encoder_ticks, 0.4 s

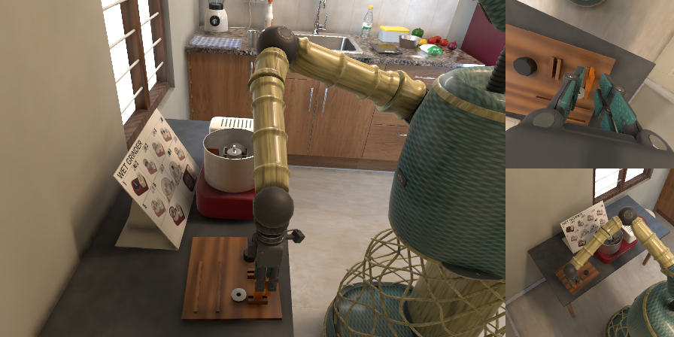R joints 111 1 65 102 108 63 -90, 580 231 99, 0 -1 -100, -4 100 -1, 28. Torso joints 542. Base. Camera 651 792 803, -4 -83 -56, -100 1 5
3310,2062,2784,3212,3271,2767,1024,28,542,0,0,2048

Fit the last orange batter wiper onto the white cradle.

3305,2059,2779,3211,3264,2761,1027,28,542,0,0,2048
